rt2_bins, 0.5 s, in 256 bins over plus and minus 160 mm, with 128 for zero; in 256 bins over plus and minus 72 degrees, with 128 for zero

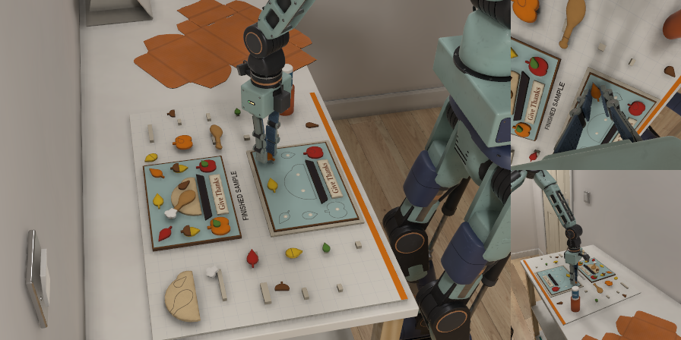R 462 -89 41, 0 1 -100, -77 -63 0, 21. Base. Camera 711 1060 1018, -14 -74 -66, -98 20 -1

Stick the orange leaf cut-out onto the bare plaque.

0 129 128 124 128 128 128 188 128 128 128
